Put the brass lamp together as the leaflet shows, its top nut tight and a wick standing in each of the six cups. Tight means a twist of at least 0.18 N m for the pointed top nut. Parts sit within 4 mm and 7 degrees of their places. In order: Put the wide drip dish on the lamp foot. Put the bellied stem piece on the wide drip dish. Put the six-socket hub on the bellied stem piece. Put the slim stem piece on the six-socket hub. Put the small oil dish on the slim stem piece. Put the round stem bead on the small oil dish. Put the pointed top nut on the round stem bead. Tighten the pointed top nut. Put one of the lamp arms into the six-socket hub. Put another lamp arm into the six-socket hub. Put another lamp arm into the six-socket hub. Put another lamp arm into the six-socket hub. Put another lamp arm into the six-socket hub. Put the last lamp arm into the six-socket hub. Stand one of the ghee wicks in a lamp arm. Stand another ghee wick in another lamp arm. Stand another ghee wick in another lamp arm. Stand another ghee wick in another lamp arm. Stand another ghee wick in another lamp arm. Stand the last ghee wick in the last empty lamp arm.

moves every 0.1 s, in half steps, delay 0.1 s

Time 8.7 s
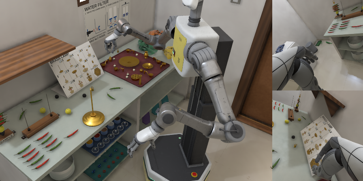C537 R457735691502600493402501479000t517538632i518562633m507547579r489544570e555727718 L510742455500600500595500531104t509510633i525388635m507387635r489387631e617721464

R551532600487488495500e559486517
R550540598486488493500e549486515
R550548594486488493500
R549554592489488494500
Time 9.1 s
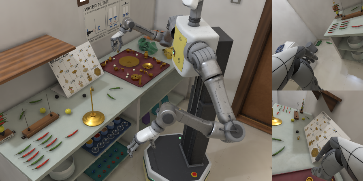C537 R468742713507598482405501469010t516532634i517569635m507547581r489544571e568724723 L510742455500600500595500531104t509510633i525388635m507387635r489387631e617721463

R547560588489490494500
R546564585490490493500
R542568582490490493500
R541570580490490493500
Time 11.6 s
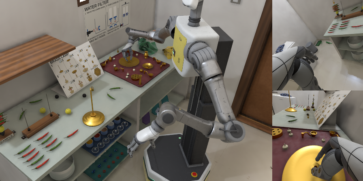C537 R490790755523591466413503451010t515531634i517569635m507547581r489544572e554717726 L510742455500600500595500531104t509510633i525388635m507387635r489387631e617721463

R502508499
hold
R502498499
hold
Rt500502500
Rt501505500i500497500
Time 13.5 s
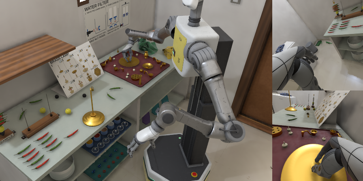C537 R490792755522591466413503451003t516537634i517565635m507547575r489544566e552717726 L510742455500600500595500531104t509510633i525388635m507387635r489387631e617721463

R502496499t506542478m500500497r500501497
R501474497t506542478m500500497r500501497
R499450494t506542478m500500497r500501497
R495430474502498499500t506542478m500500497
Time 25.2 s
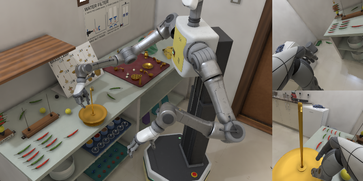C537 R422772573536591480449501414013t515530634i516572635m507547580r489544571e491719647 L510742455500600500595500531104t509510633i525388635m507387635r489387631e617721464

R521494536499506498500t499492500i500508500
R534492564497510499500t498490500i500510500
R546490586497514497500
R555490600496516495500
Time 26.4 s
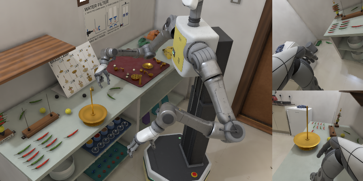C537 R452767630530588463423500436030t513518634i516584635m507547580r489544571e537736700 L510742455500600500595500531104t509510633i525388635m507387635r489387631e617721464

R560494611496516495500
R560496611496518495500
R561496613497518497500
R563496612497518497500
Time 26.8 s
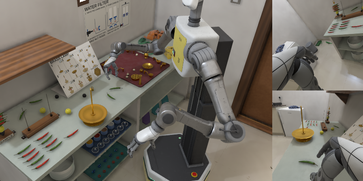C537 R464765654527586457415500447030t513518634i516584635m507547580r489544571e558733713 L510742455500600500595500531104t509510633i525388635m507387635r489387631e617721463

R562496610497518497500e588474534
R560498611495516498500e585474527
R561498608494516496500e582472524
R561498608496518495500e575470520
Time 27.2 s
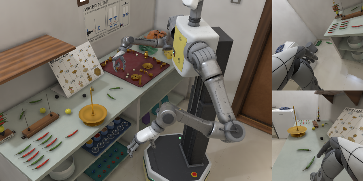C537 R476765675522585452409500458030t513518634i516584635m507547580r489544571e573728718 L510742455500600500595500531104t509510633i525388635m507387635r489387631e617721464

R560500611497518497500e573470515
R560500611497518499500e567472511
R562500610497518497500e559474508
R561500608495518498500
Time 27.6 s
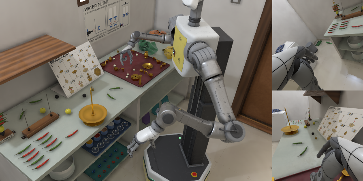C537 R488764699516583447404500471030t513518634i516584635m507547580r489544571e590722722 L510742455500600500595500531104t509510633i525388635m507387635r489387631e617721463

R561500608496518500500
R563502608497516499500
R561502608497516497500
R560502607497518497500
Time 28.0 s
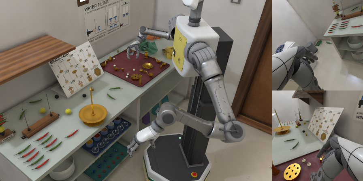C537 R501765723509581442401499485030t513518634i516584635m507547580r489544571e600717723 L510742455500600500595500531104t509510633i525388635m507387635r489387631e617721463

R560504607497518499500
R560504607497518499500
R561504608497518499500
R561506608497518499500
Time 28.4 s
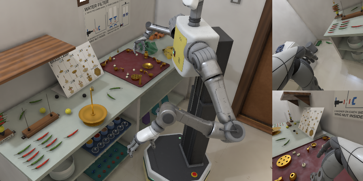C537 R514765747501579439400500499030t513518634i516584635m507547580r489544571e603713724 L510742455500600500595500531104t509510633i525388635m507387635r489387631e617721463

R560506607497516499500
R556512598497516499500
R549522587497514499500
R535534561499510498500
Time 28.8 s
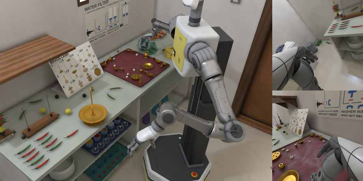C537 R526767770492577437401499512031t513518634i516584635m507547580r489544571e598709729 L510742455500600500595500531104t509510633i525388635m507387635r489387631e617721463

R514538526
R504530505
R500512500
R499500498502500499500
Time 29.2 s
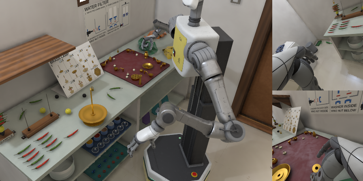C537 R531774779489576436401500517031t513518634i516584635m507547580r489544571e587708732 L510742455500600500595500531104t509510633i525388635m507387635r489387631e617721463

hold
R502498499
hold
R500502500t501503500i500498500
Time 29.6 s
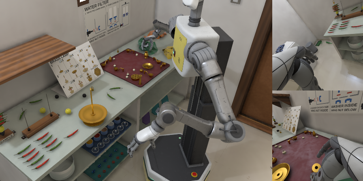C537 R531774779489577437401500517031t513518634i516584635m507547580r489544571e587708732 L510742455500600500595500531104t509510633i525388635m507387635r489387631e617721463

R499516498t501506500i500495500
R501528497
R501530497i500495500
R501526497t501503500i500496500
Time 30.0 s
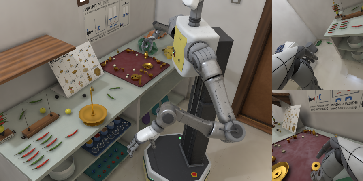C537 R531778779489577437401500517024t514523634i516579635m507547580r489544571e584709732 L510742455500600500595500531104t509510633i525388635m507387635r489387631e617721463

R499514498i500496500
Rt501503500i500496500
Rt501503500i500496500
Rt501503500i500495500
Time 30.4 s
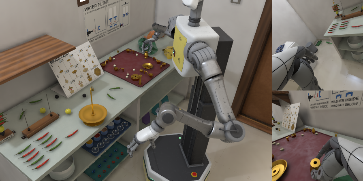C537 R530782779489577437401500517018t515526634i517575635m507547580r489544571e579709733 L510742455500600500595500531104t509510633i525388635m507387635r489387631e617721463

Rt501503500i500495500
Rt501503500i500495500
R502498499t500503500i500495500
Rt501504500i499500500
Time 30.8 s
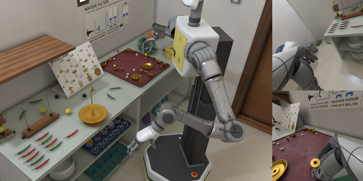C537 R531782779489577437401500517013t515529634i517570636m507547580r489544571e579709733 L510742455500600500595500531104t509510633i525388635m507387635r489387631e617721463

Rt500507498i501491497
Rt501517495i503481493m500500497r500500497
Rt502523492i505475490
Rt502522492i504477491m500500496r500500497
Rt502523492i504476491m500500497r500500497
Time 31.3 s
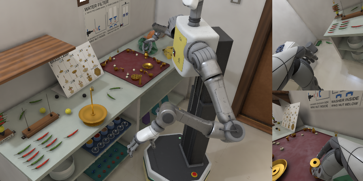C537 R531782779489577437401500517008t516533633i519567635m507547577r489544568e579709733 L510742455500600500595500531104t509510633i525388635m507387635r489387631e617721463

Rt502523492m500500497r500500497
Rt502523492m500500497r500500497
Rt502523492i500475490m500500497r500501497
R501492497t502524492i499475489m500500497r500501497
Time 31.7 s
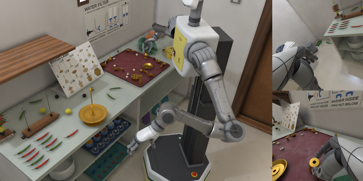C537 R531782779489577437401500517007t516533633i522566636m507547573r489544565e579709733 L510742455500600500595500531104t509510633i525388635m507387635r489387631e617721463

Rt503525491i501474488m500500497r500501497
R503494497t503527490m500500497
Rt503527490m500501497r500501498
Rt503527490
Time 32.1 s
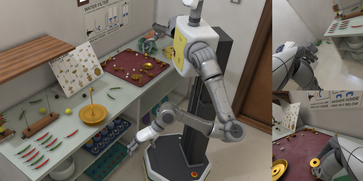C537 R531782779489577437401500517008t516532634i517566635m507547569r489545561e580710732 L510742455500600500595500531104t509510633i525388635m507387635r489387631e617721463

Rt503526490i505475489m500501499r500501499
R499478498t502518495i503482494m500501499r500501499
R500454496t502517494i501482493
R495436480500498500500t502518495i498481493
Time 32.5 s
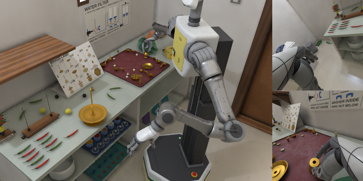C537 R530778778489577437401500517009t516533634i518566635m507549567r489547560e586710732 L509742455500600500595500531104t509510633i525388635m507387635r489387631e617721463

R482422456500494500500t503522493i503477491
R466424427498490501500t504527490i505474489e575494481
R456434406499486503500t504531487i506470486e561496480
R450442397499484503500t505535485i507467483e544500482
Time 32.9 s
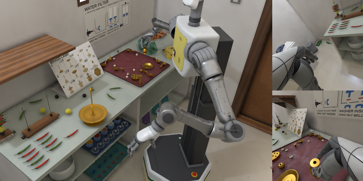C537 R525764767494577437401501511009t516532634i517566635m507549567r489547560e599709729 L510742455500600500595500531104t509510633i525388635m507387635r489387631e617721463

R449446394496484502500t505538482i508463480e532500488
R449448394496484502500t505539481i508462479e521500493
R449448394496484502500t505539481e509500496
R446448393498484501500t505539482e500498500
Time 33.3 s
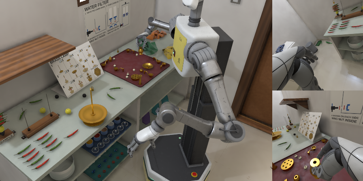C537 R514753744501577436400500498008t516533633i517566635m507549567r489547560e607708726 L510742455500600500595500531104t509510633i525388635m507387635r489387631e617721463

R446448393499484503500t505538482e491498504
R446450393499484503500t505538482e484500508
R448452392498484501500t505538482e475500512
R447454390496484502500t505538482e463500515
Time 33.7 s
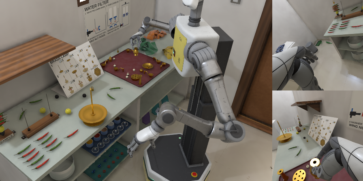C537 R503743719509577437401500486008t516533634i517566635m507549567r489547560e606708727 L510742455500600500595500531104t509510633i525388635m507387635r489387631e617721463

R446454393496484502500t505538482
R446456393498484501500t505538482
R443456392499486503500t505538482
R443458392499484503500t505538482
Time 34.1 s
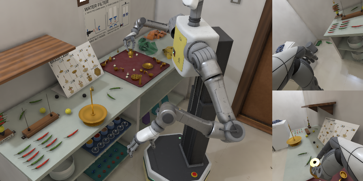C537 R492734695517576438404500473008t516533634i517566635m507549567r489547560e596707731 L510742455500600500595500531104t509510633i525388635m507387635r489387631e617721463

R445460391499484503500t505538482
R444460389499484503500t505538482
R444462389499484503500t505538482
R444464389499486503500t505538482e385510494
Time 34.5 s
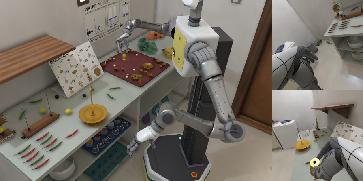C537 R480726671525576440408499461008t516533634i517566635m507549567r489547560e577708734 L509742455500600500595500531104t509510633i525388635m507387635r489387631e617721463

R444464389499486503500t505538482
R443466390499484503500t505538482
R442468388498484501500t505538482
R442470388498484501500t505538482e370516448
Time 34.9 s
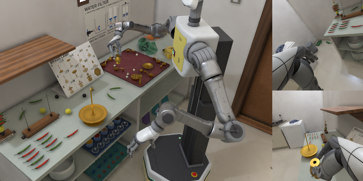C537 R467720643533576444415499448008t516533634i517566635m507549567r489547560e543709729 L509742455500600500595500531104t509510633i525388635m507387635r489387631e617721463

R444470387499484503500t505538482
R443472385499486503500t505538482
R443476385499486503500t505538482
R443478385499484503500t505538482
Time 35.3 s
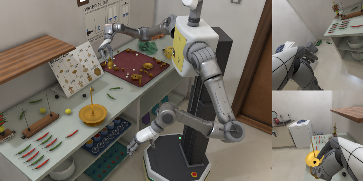C537 R457715621540576448421499439008t516533634i517566635m507549567r489547560e523711718 L509742455500600500595500531104t509510633i525388635m507387635r489387631e617721464

R441480386499484503500t505538482
R442482384499486503500t504538482
R443484385499486503500t504538482
R444486389500486504500t504538482
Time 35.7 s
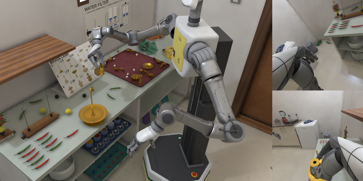C537 R444712592547575454431499428008t516533634i517566635m507549567r489547560e496709691 L509742455500600500595500531104t509510633i525388635m507387635r489387631e617721464

R447490395500488504500t504538482
R452496405499492503500t504538482
R460504419t504538482
R472512445t504538482
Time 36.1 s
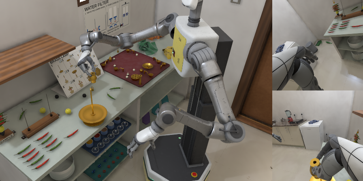C537 R435712573550575458437499423008t516533634i517566635m507549567r489547560e486705675 L509742455500600500595500531104t509510633i525388635m507387635r489387631e617721464

R484520470t504538482
R491516491t504538482
Rt504538482
R499496503t504538482
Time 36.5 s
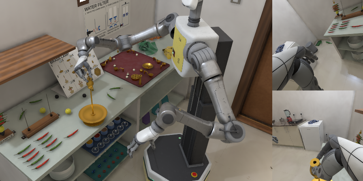C537 R432717566549576457436498423008t516533634i517566635m507549567r489547560e483705667 L510742455500600500595500531104t509510633i525388635m507387635r489387631e617721464

Rt504538482
Rt504538482
Rt504538482
Rt504538482
R503496505t504538482
R503498507t504538482
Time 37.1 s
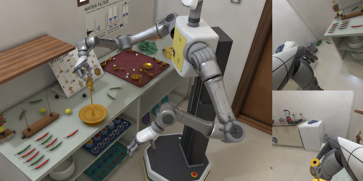C537 R431717566549576457436498423008t516533634i517566635m507549567r489547560e483705666 L510742455500600500595500531104t509510633i525388635m507387635r489387631e617721464

Rt504538482
Rt504538482
Rt504538482
Rt504538482
R501498506497500497500t504538482
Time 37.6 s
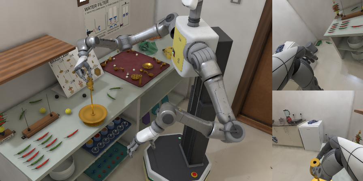C537 R431717567549576457436498423008t516533634i517566635m507549567r489547560e484706667 L510742455500600500595500531104t509510633i525388635m507387635r489387631e617721464

R500500509494500496500t504538482
R501500506t504538482
R502500504499500498500t504538482
R503500503t504538482
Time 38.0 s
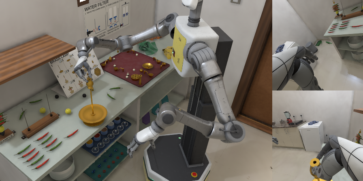C537 R431718567550574455436497423008t516533634i517566635m507549567r489547560e484707667 L510742455500600500595500531104t509510633i525388635m507387635r489387631e617721464

R503500503t504538482
R502504504t504538482
R502508504t504538482
R502510504t504538481i508461478
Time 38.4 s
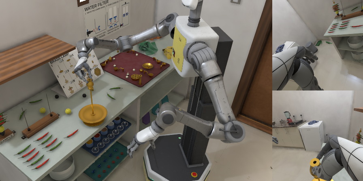C537 R431719567551574455436498423008t516533634i517566635m507549567r489547560e484707667 L510742455500600500595500531104t509510633i525388635m507387635r489387631e617721464

R502510504t503538481
Rt504538482
Rt504538482
Rt504538482
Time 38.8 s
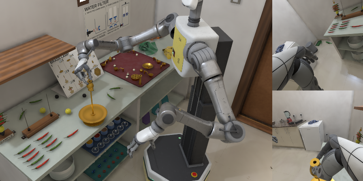C537 R431721567551574455436498423008t516534633i517566635m507549567r489547560e485708667 L510742455500600500595500531104t509510633i525388635m507387635r489387631e617721464

Rt504538482
R502500504t504538482
R502518504t504538482
R503540503t504538482
R503554503t503538482
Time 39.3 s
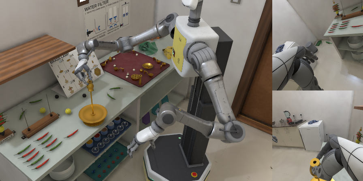C537 R431725567551574455436498423008t516534633i517566635m507549567r489547560e486710666 L510742455500600500595500531104t509510633i525388635m507387635r489387631e617721464

R502558504t503538482
R502558504t503538482
R502558504t503538482
R502560504t503538482
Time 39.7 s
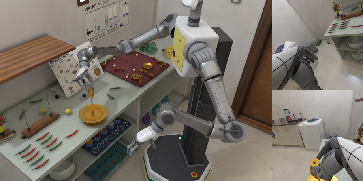C537 R431737567551574455436498423008t516534633i517566635m507549567r489547560e489714665 L510742455500600500595500531104t509510633i525388635m507387635r489387631e617721464

R502560504t503538482
R502560504501500502500t503538482
R502558504t503538482
R502558504t503538482
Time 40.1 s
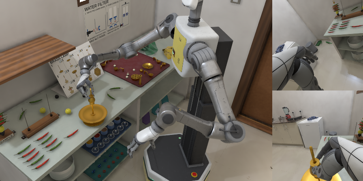C537 R431751567551574456436498423008t516534633i517566635m507549567r489547560e492719662 L510742455500600500595500531104t509510633i525388635m507387635r489387631e617721464

R502558504t503538482
R502558504t503538482
R502552504t503538482
R502536504t503538482
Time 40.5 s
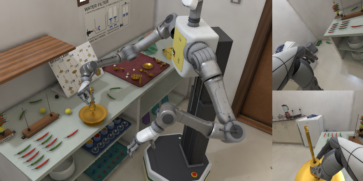C537 R431765567551574456436497423008t516534633i517566635m507549567r489547560e494722658 L510742455500600500595500531104t509510633i525388635m507387635r489387631e617721464

R501518502t503538482
R502506504t503538482
Rt503538482
Rt503538482
